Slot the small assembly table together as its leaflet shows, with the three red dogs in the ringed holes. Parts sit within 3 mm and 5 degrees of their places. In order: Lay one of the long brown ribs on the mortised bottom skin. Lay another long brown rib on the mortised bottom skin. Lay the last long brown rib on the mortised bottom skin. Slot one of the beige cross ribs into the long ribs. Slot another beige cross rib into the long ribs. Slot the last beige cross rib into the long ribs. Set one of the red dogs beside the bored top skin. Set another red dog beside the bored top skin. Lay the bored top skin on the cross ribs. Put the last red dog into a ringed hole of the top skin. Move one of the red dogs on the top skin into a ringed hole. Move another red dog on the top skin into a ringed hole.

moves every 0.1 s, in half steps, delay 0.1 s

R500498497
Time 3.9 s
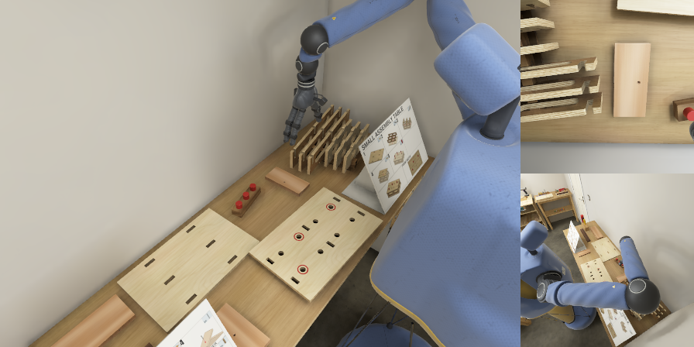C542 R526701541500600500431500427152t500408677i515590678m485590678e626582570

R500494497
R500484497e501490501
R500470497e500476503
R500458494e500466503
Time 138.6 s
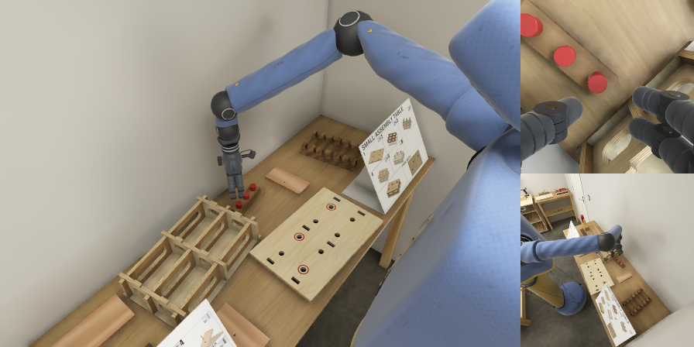C542 R460735497502600494522494403042t500467677i515532678m485531678e555598505

R500530506500492500500
R499520499
hold
hold
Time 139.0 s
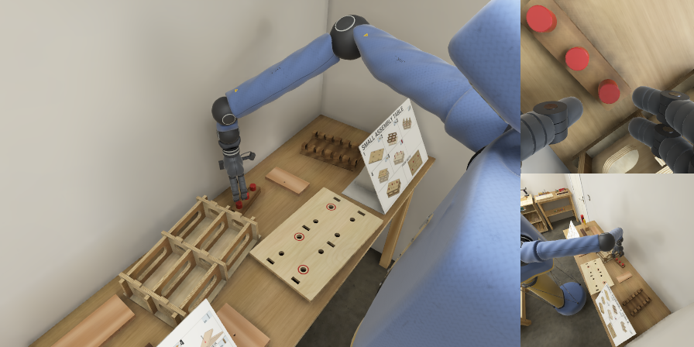C542 R460741499502600494528494404042t500467677i515532678m485531678e554601504

hold
hold
R500514497
R498534496500502500500
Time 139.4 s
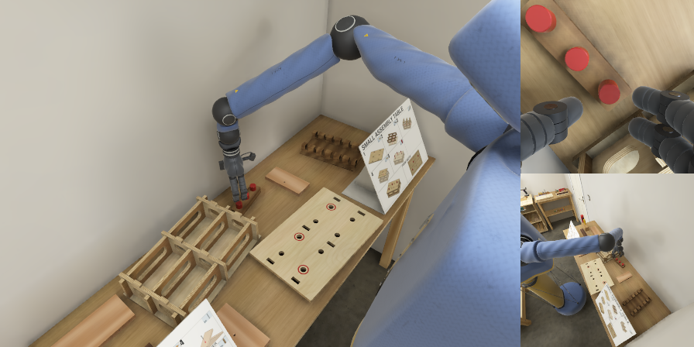C542 R460741499502600495528494404042t500467677i515532678m485531678e554601505

R498544496
R499542499500500500500
R500538497
R500532497
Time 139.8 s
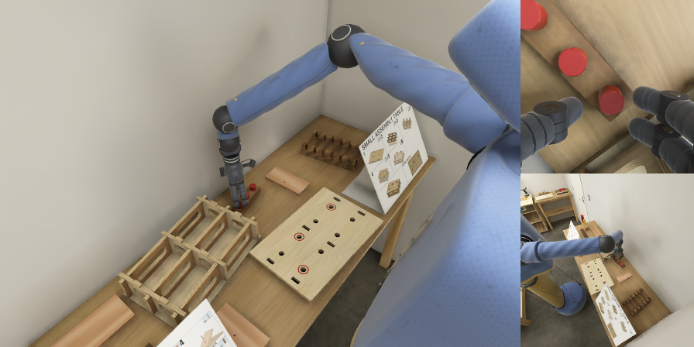C542 R460750499502600494527494404042t500467677i515532678m485531678e552608504

R500518497
hold
hold
hold
Rt500505500i500496500m500497501
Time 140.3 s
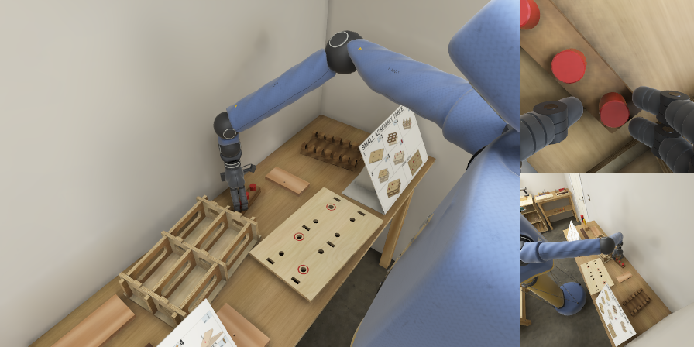C542 R460755499502600494527494404042t500467677i515532678m485531678e551611503

Rt500513500i500488500m500489501
Rt500513500i500488500m500489500
Rt500501500i500497500m500496500
Rt500501498i500501499m500501499
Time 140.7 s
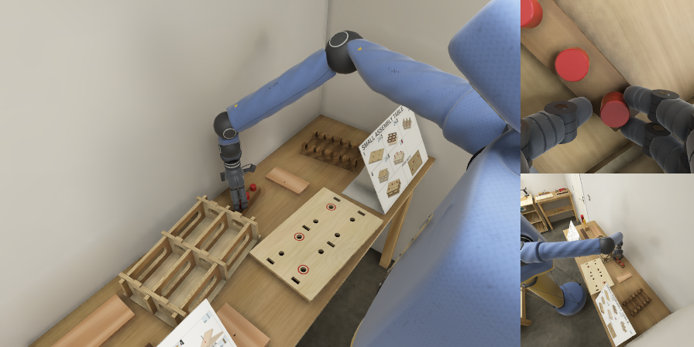C542 R459755499502600494527494404025t500475678i515524679m485522678e551611503

Rt500506496i500498498m500499498
Rt500511495i500494497m500495497
hold
Rt500507498i500493498m500495499
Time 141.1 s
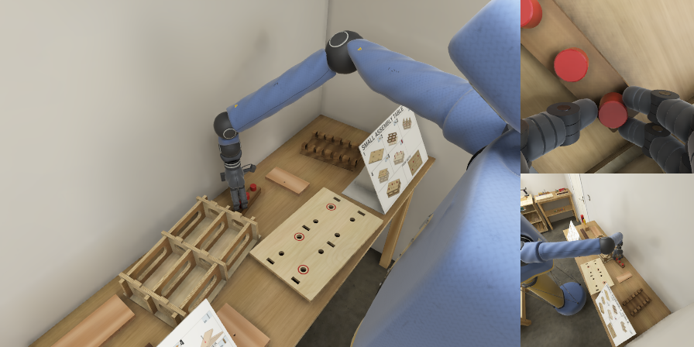C542 R460755499502600494527494404017t500482673i515522677m485520676e551611503

Rt500503500i500495499m500497500
R500494497m500497500
R500482497t500504499i500495499m500496499
R500466497t500506499i500494499m500495499
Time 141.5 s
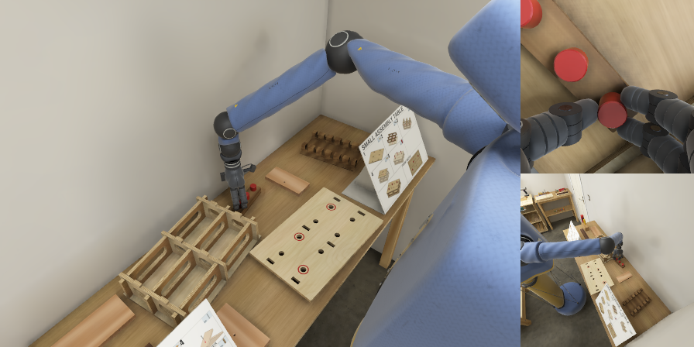C542 R460754499502600494527494404016t500481674i515521677m485520677e551611503

R500446497e504470504
R501432496t500507498m500495499e507458504
R501422499i500493498m500494498e509454503
R501422499t500508497i500492498m500493498
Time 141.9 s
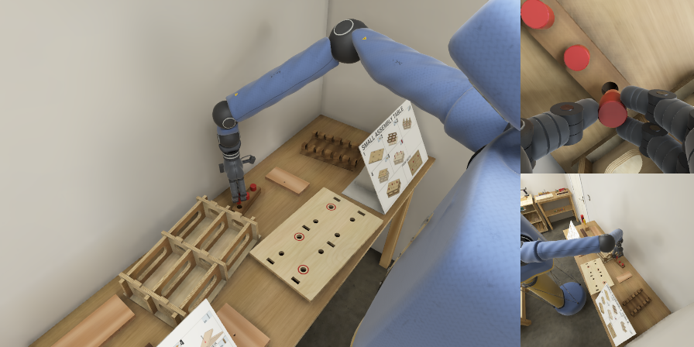C542 R460742499501600495527494404016t500482675i515521677m485519677e553603504

R500430497
R497444497
R500470497t500509497
R500488497
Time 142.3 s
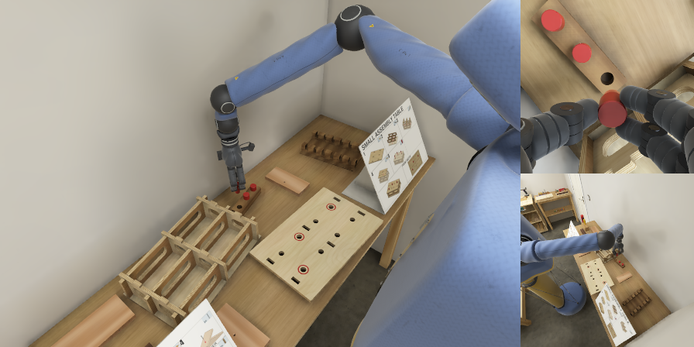C542 R460729499502600494527494404015t500482675i515520678m485519677e556594505

hold
hold
R513482493500502500500
R528470488
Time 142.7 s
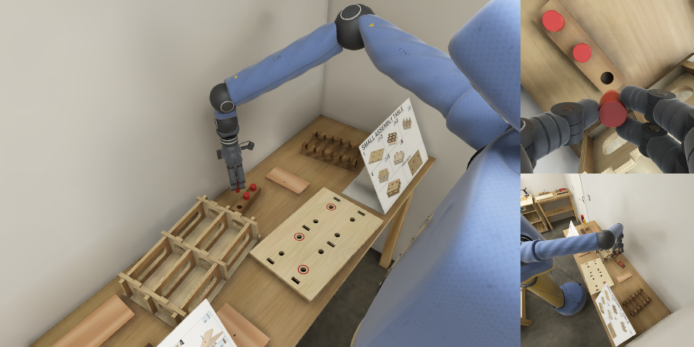C542 R461727498502600494526494404015t500482675i515520678m485519677e558593506

R560476480500506500500
R587490469500510500500e570494528
R601496466500510500500e579492527
R602496464499510499500
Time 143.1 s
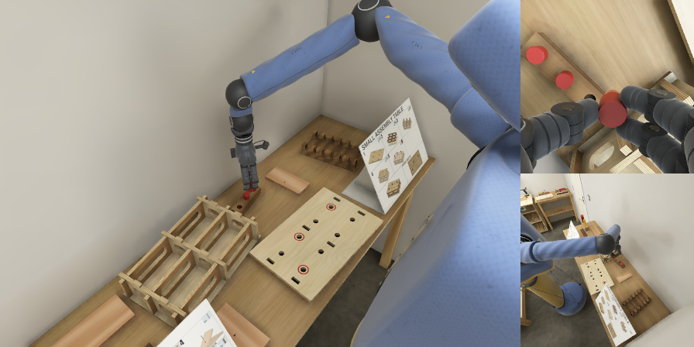C542 R475725494501600495522495403015t500482675i515520678m485519677e569591510

R602498464499510499500
R602498464499510499500
R604498463500510497500e584504519
R602496464500512497500e583502514
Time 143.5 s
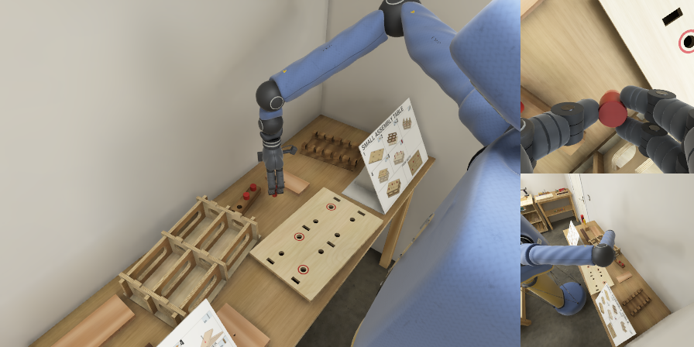C542 R501725486501600495513495401015t500482675i515520678m485519677e593590516

R601496463499512499500e585504512
R602500464499510499500e589508510
R598514466500508497500e578516507
R587532469500508497500e568530506
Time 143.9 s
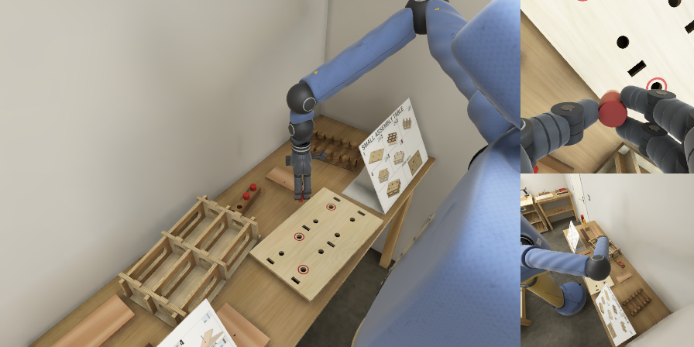C542 R521725479500600495506495400015t500482675i515520678m485519677e608590518

R557560477500506500500e537542505
R528580488500504500500
R510572493
R504552496
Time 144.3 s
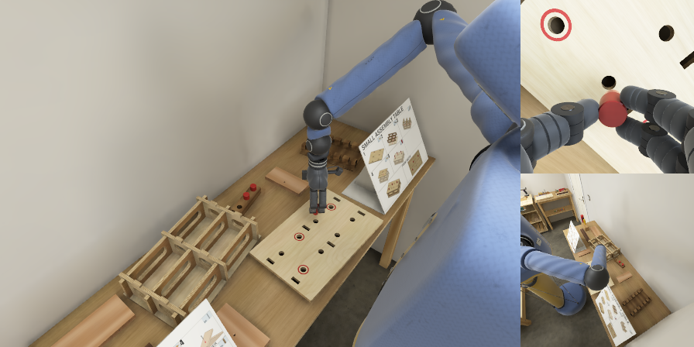C542 R532741475501600495501495400015t500482675i515520678m485519677e615601519

R501524496
hold
hold
hold
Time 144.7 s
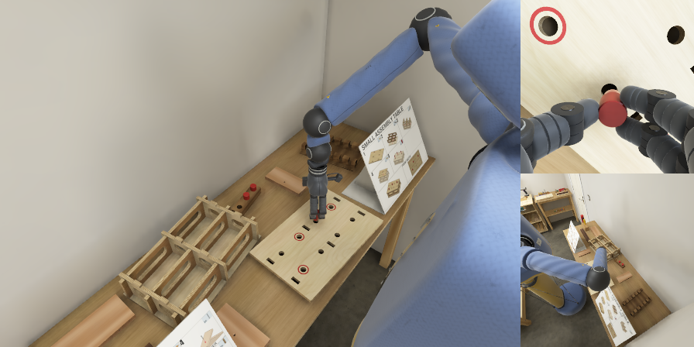C542 R532745475500600495501495400015t500482675i515520678m485519677e615603519

R501502499509500503500
R503508497514500505500
R503510494511500502500
R501508496t500507498i500493498m500495499
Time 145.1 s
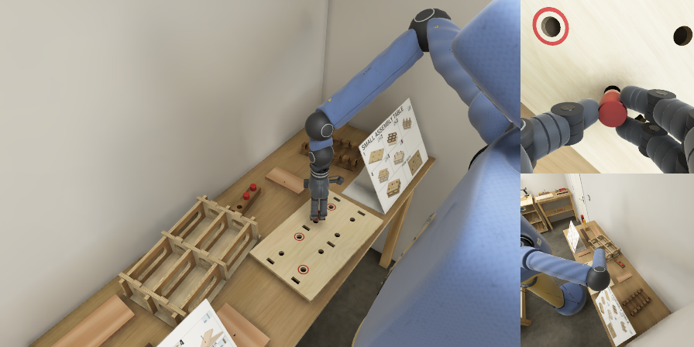C542 R532747475498600501502501400015t500482675i515520678m485519677e614604519

R500506497
R500506497
R500508497t500507497m500494498
R500510497
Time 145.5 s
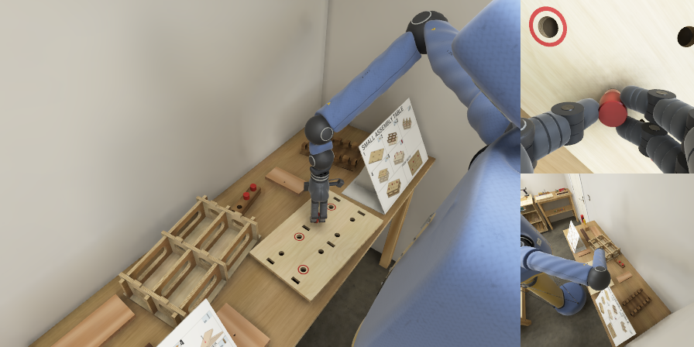C542 R532749475499600502502502400015t500482675i515521678m485519678e613606519

R500512497e523540502
R500512497e521540501
R501514499e510520501
R500512497t500505498i500494498m500496498
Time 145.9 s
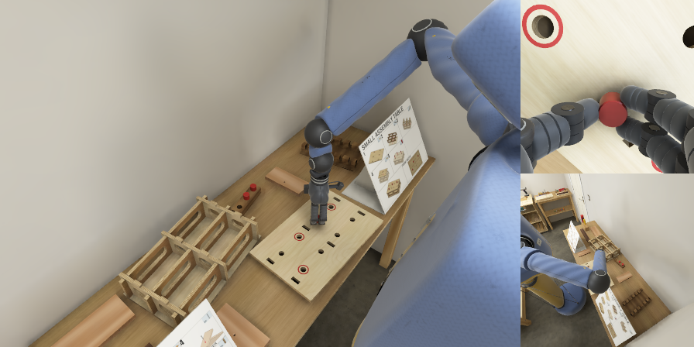C542 R532752475499600502501502400015t500482675i515521678m485519678e614612519

hold
R500500497
Rt500506498i500493498m500495499
Rt500507498m500494499
Rt500506498i500494498m500495499
R500498497t500502499i500498499m500498499
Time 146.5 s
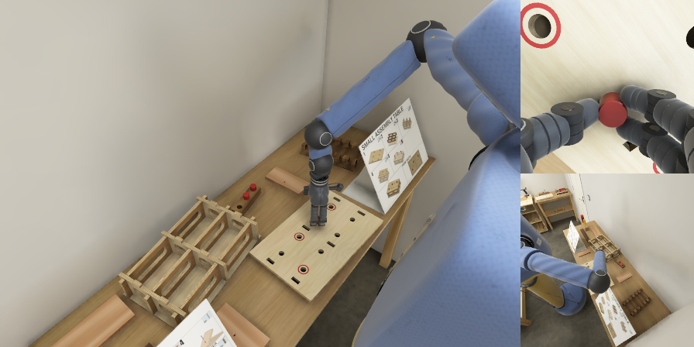C542 R532753475499600502502502400015t500482675i515521678m485519677e614613519

R500496497t500499500i500501500m500501500
Rt500498500i500502500m500502500
R500494497t500497500i500503500m500504500
R500492497t500496500i500504500m500504500
R500488497t500489501i500509500m500510500
R497474497t500489501i500507500m500508500
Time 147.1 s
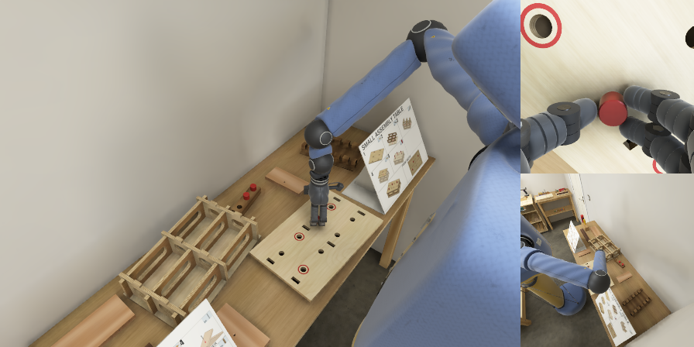C542 R532753475499600502501502400024t500478675i515525678m485524678e614612519

R492458500
R472450512500496500500
R448454526499494499500t500498500
R429468538499492499500e458474498
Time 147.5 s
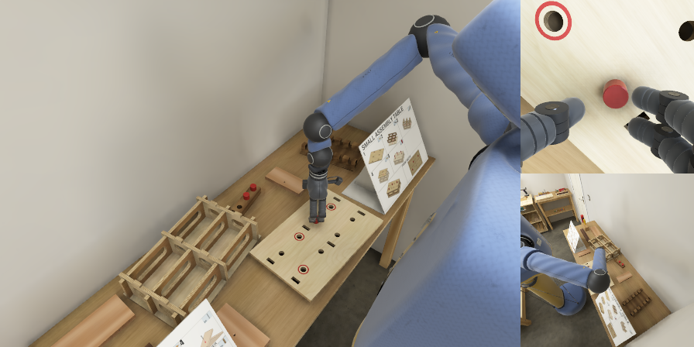C542 R530745477498600502503502400040t500468676i515531678m485531678e614608519

R416484542499490499500e440482496
R412492544499490499500e436492495
R414492545499490499500e438496493
R414490545497490500500e439498492
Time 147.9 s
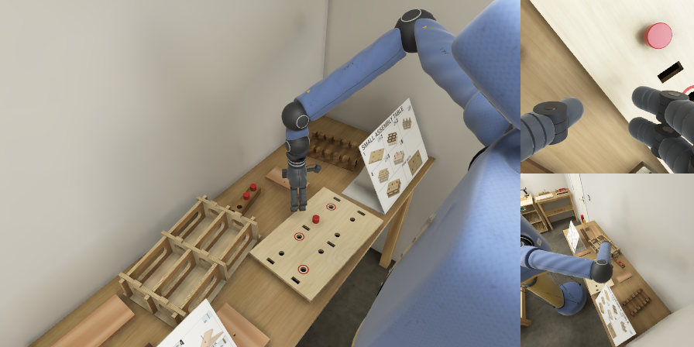C542 R512741486500600500510500400042t500467676i515531678m485531678e602604519

R415492544497492500500e436500489
R414490545500492500500
R414492545500490500500
R415492544499490499500
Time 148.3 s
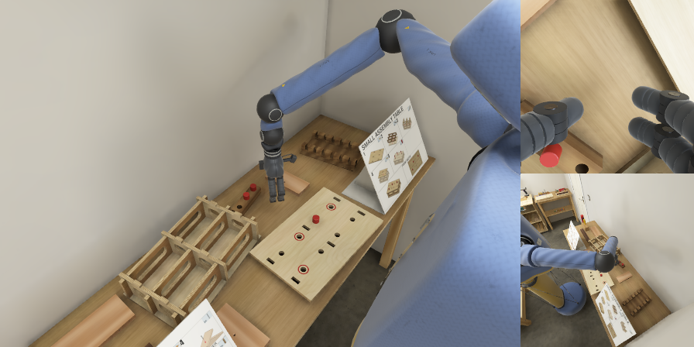C542 R493740497501600497517497401042t500467676i515531678m485531678e586603516

R415492544499490499500
R416490542499490501500e424500475
R425494536499492501500
R447504524501496501500
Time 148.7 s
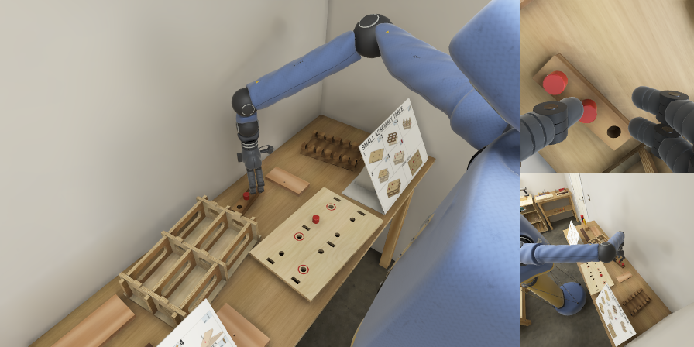C542 R472738508502600494525494403042t500467676i515531678m485531678e566603510

R472516512503498500500
R490512505
hold
hold
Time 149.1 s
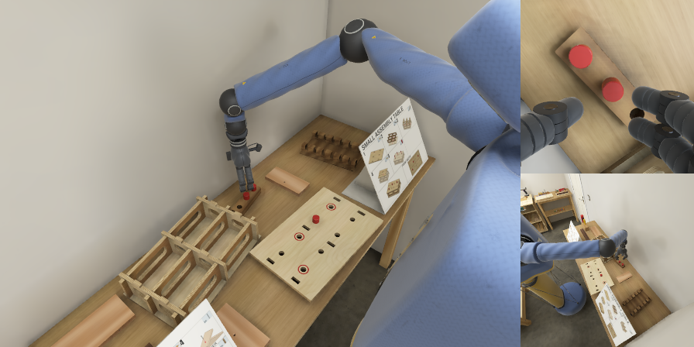C542 R466741511503600495527494404042t500467676i515531678m485531678e561605508

hold
R503516494499500501500
R503534491
R504542493
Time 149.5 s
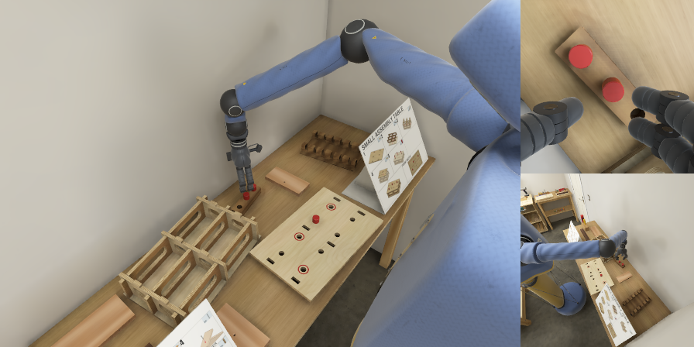C542 R466742511502600495527494404042t500467676i515531678m485531678e562606508

R500542494
R501540496
R501532496
R501516496501500501500
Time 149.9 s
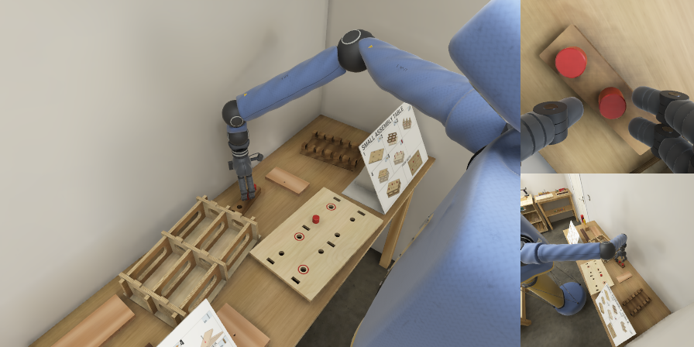C542 R466752511502600494527494404042t500467676i515531678m485531678e560613508

R500504497
hold
R500496497
hold
hold
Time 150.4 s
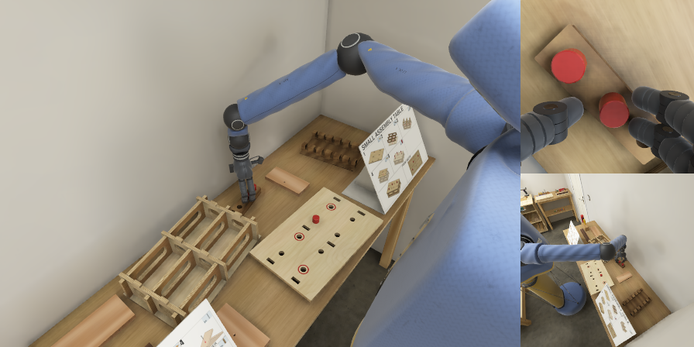C542 R467755510501600495527495404042t500467676i515531678m485531678e560615508

Rt500508500i500492500m500493500
Rt500511500i500488500m500489500
Rt500511500i500488500m500489500
Rt500500499i500500499m500501500
Rt500502498i500500498m500502499
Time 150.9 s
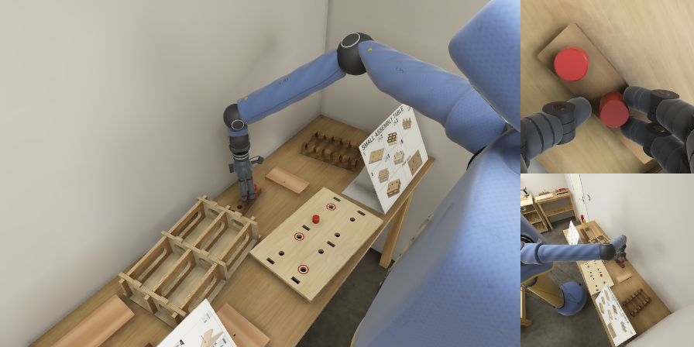C542 R466755511501600495527495404025t500475677i515523679m485521678e560614508

Rt500506497i500496498m500499499
Rt500510497i500493498m500495498
Rt500507498i500495499m500496499
Rt500506499i500494499m500495499
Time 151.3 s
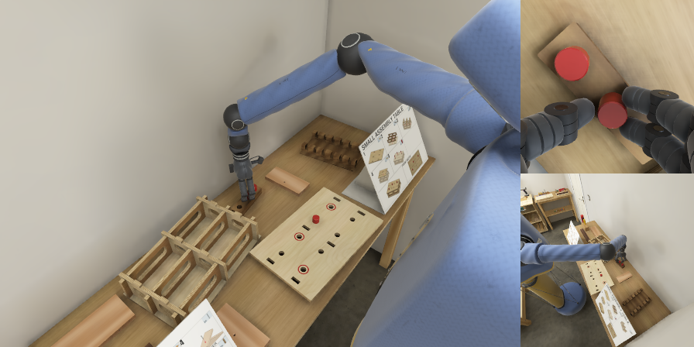C542 R467755510501600495527495404019t500479674i515521677m485521677e560615508

Rt500502500i500495499m500498500
R500486497t500503500m500498500
R500466497i500495499m500497500
R500440497t500504499e503466503
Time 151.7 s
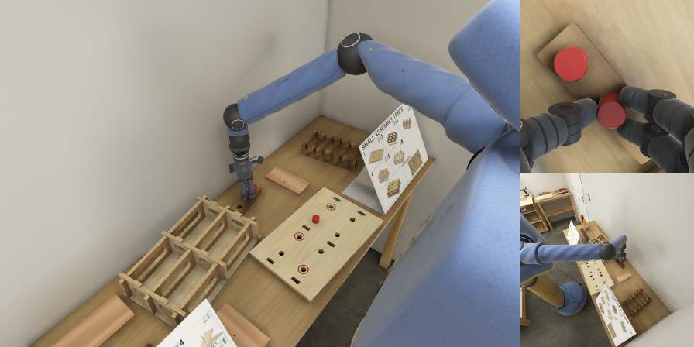C542 R467754510501600495527495404017t500481675i515520677m485520676e561614508

R503416497t500505499i500494499e509448505
R505400494t500506498m500496499
R512400484t500507498i500493498m500495499
R529416467499502499500t500508497i500492497m500494498
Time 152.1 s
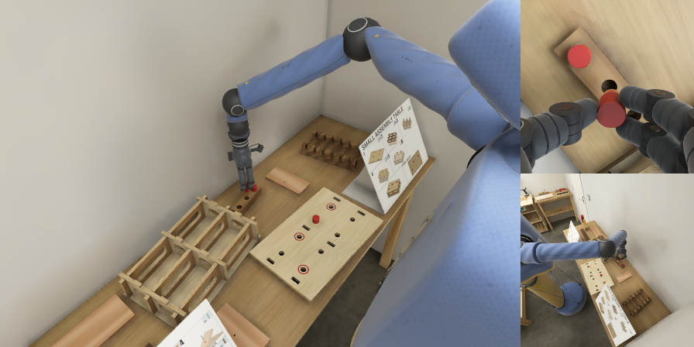C542 R467735510501600495527495404016t500481675i515520678m485519677e566600510

R549444445499506499500m500495498
R566470430499508499500t500509497i500491497m500494498e556484517
R571488424499508499500
R574496421499508499500
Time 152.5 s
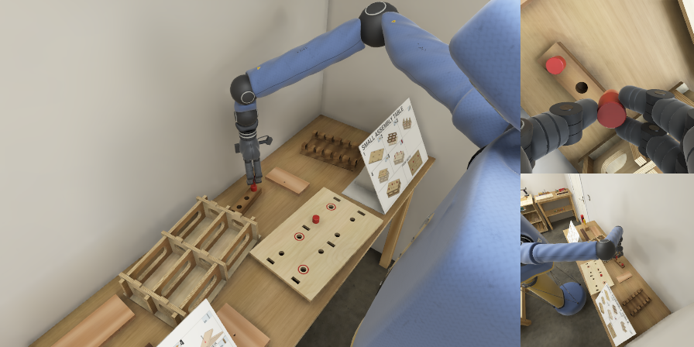C542 R479724498500600495522495403015t500481675i515519678m485519677e579595514

R574498421499508499500
R573498423500508497500e544504511
R571498421500508497500e538502509
R573498420499508499500e541506509
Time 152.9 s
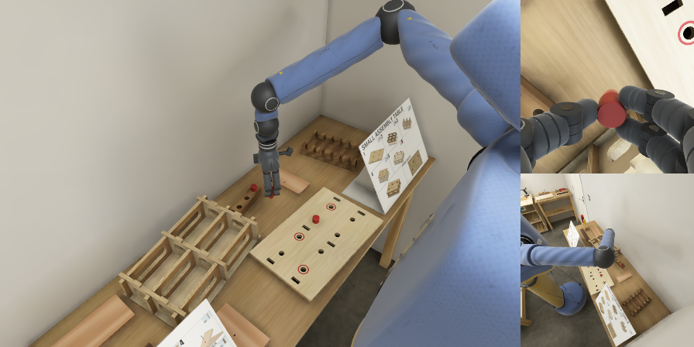C542 R493724483500600495517496402015t500482675i515519678m485519677e587595516

R574498421499508499500e541510509
R573498423499508499500e537508507
R573500423497508497500t500507498i500492498m500495499e533508506
R573498423497508497500t500508497i500491497m500494498
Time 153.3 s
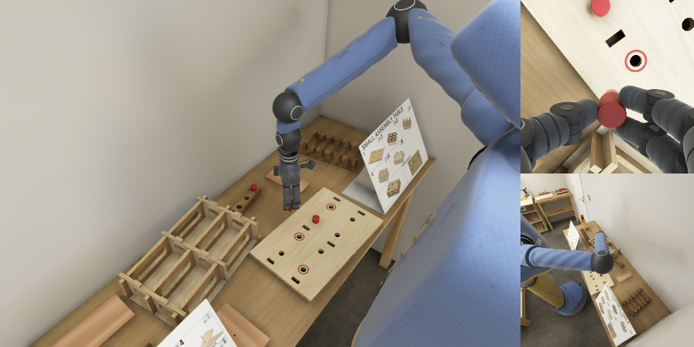C542 R509724466500600496511496401015t500482675i515519678m485519677e596596517

R573496423499508499500t500509497
R568508424499508499500t500506498i500494498m500497499
R564526429500508497500t500507498i500493498m500496499e507530504
R549550445500506497500t500506498m500497499e497538503
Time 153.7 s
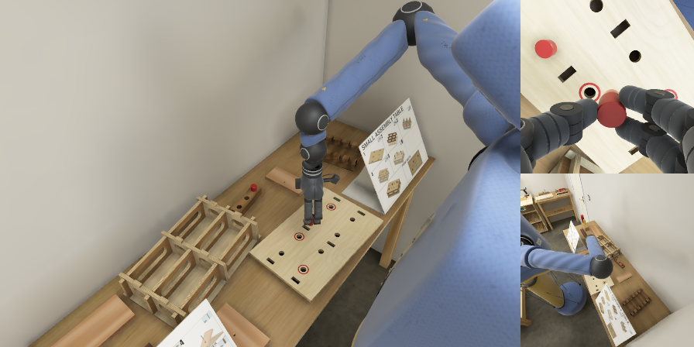C542 R525725450500600495504495400015t500481676i515519678m485519677e601599518

R527572468e496556502
R512576484t500507497m500495498
R505560494t500508497i500491497m500494498
R501534496t500509497
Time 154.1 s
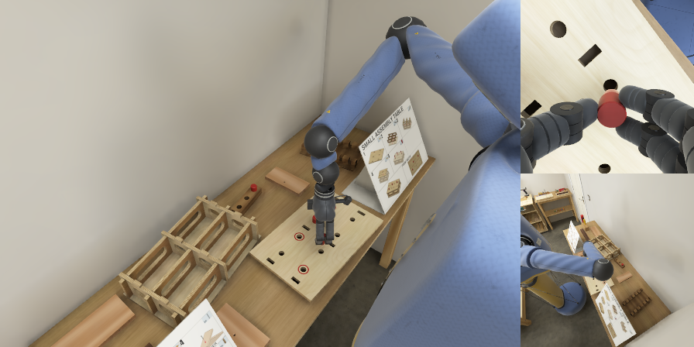C542 R533740442501600495501495400015t500481676i515519678m485519677e598610518

R501512496
Rt500508497
Rt500506498i500492498m500496499
hold
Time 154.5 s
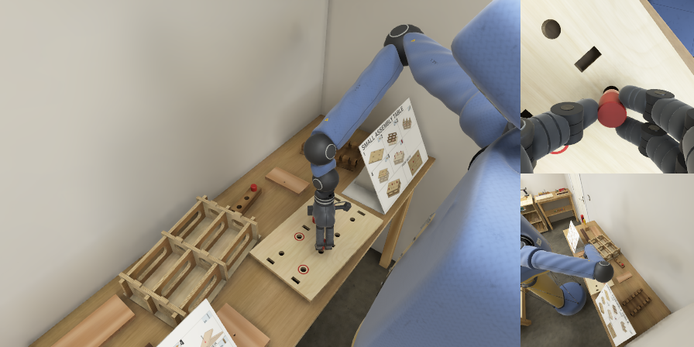C542 R533745442501600495502495400015t500482676i515519678m485519677e598614518

R498500496504500504500
R500504492513500510500
R501504490513500510500e490506499
R501502493
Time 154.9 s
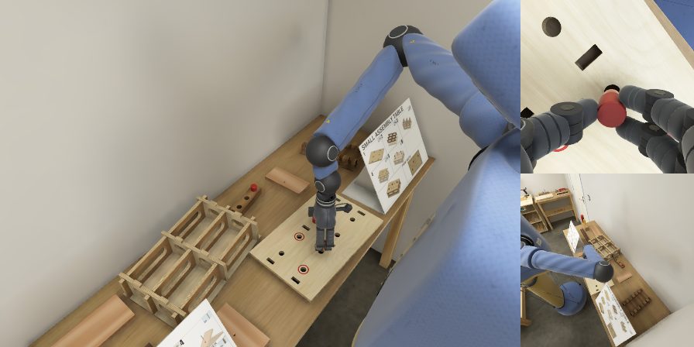C542 R533746441497600500502500400015t500481676i515519678m485519677e595615518

R501504496
R500508497
R500508497
R500508497
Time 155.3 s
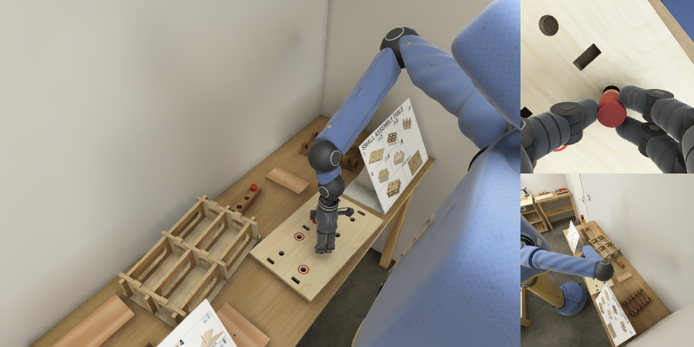C542 R533747441496600502502502400015t500481676i515519678m485519677e595616518

R500508497
R500508497
R500510497
R500512497
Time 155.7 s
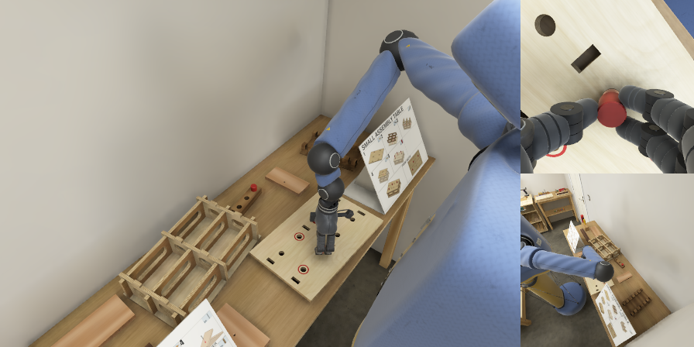C542 R533750441496600502502502400015t500481676i515519678m485519678e595618517

R500514497
R500514497
R500510497
hold
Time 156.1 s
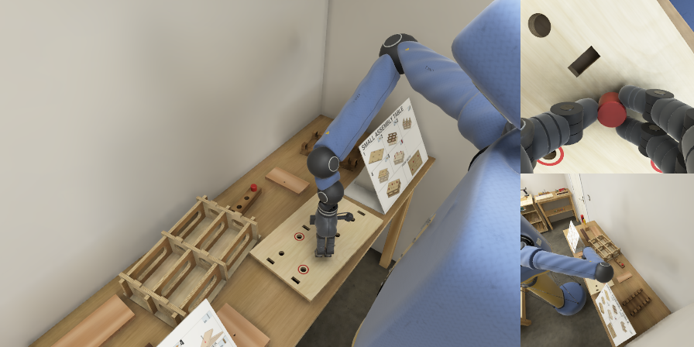C542 R533754441496600502502502400015t500481676i515519678m485519678e595621517

R500500497t500507497i500492497
Rt500508497i500491497m500494498
Rt500509496m500493498
Rt500505498i500495498m500497499
R500496497t500500501i500500501m500501500
Rt500498500i500502500m500502500
R500496497t500497500i500503500m500503500
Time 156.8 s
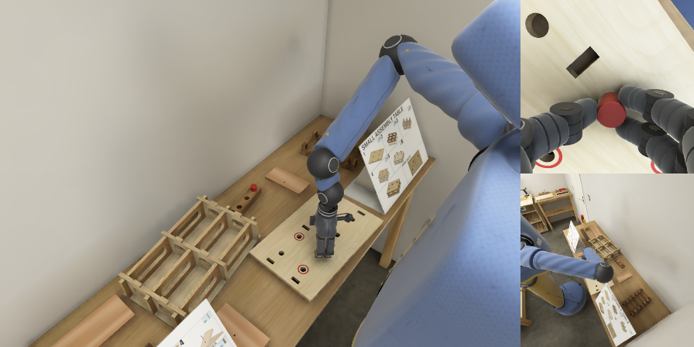C542 R533754441496600502502502400016t500481676i515520678m485519678e595621517

R500494497t500496500i500504500m500504500
R500492497t500492500i500508500m500508500
R500484497t500484500i500515499m500516500
R501472499t500478500i500521499m500522500e510476504
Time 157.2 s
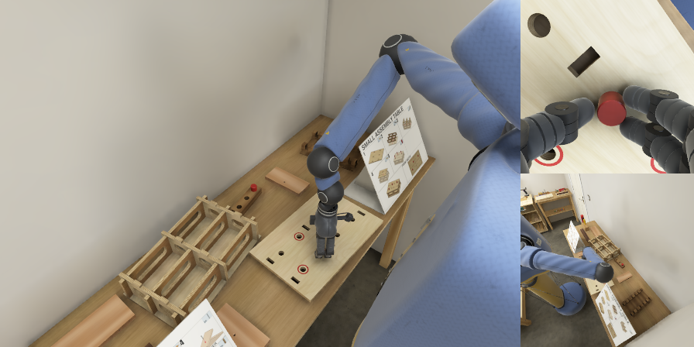C542 R533753441496600502502502400026t500476676i515524679m485524678e595621517

R500464503t500474501i500525500m500526501
R499462507t500473500i500527500m500527500
R499466516t500474500i500527500m500527500
R501470523500500497500t500474500i500527500m500527500
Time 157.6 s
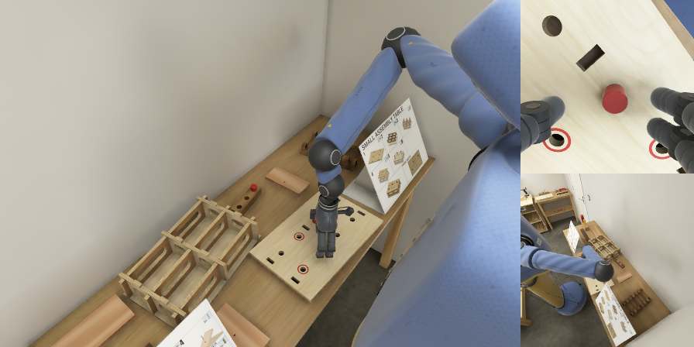C542 R533745443495600502502502400093t500441677i515557679m485557679e598614518

R498476528t500474500i500526500m500524500
R498484531498500496500t500480500i500521499m500519499
R498488534498502496500t500491500i500511499m500511499
R498490537500502497500t500495500
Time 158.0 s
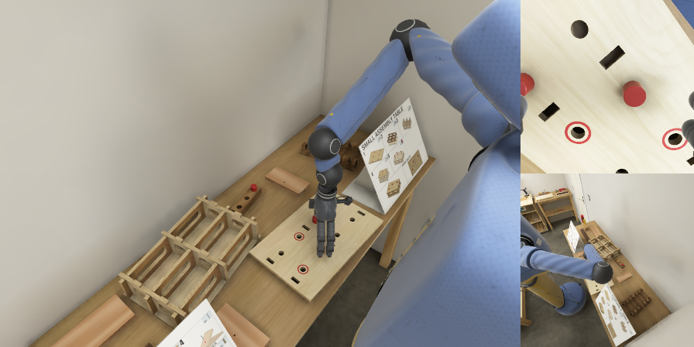C542 R533741449497600501502501400151t500413677i515587678m485585678e602611519

R500492535501500496500t500497499i500501500e520484502
R498492531t500498499
R498492520500500497500
R500496508
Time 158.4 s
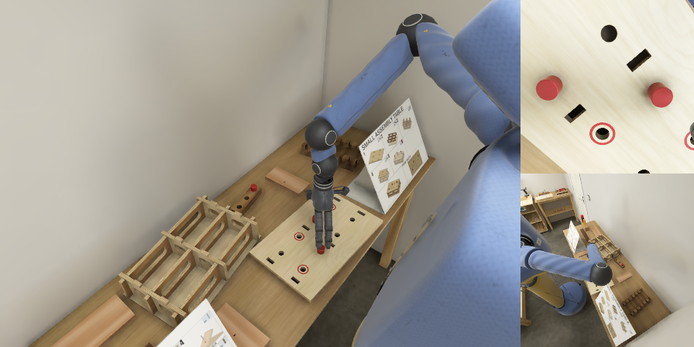C542 R533740458500600500501500400152t500408677i515591678m485590678e607607519

hold
hold
hold
R498516496
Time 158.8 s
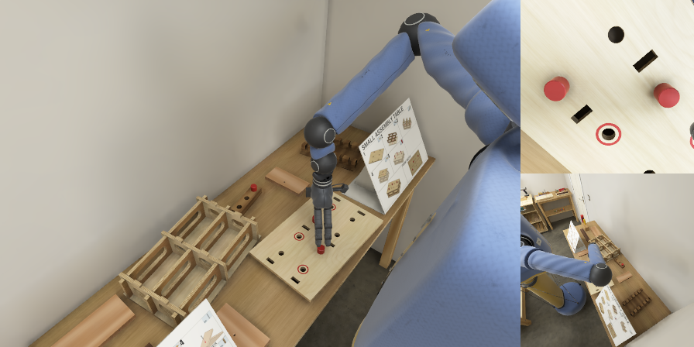C542 R533740459501600500501500400152t500408676i515591678m485590678e607607519

R497534494
R497538494500502503500
R500532494
R501528496
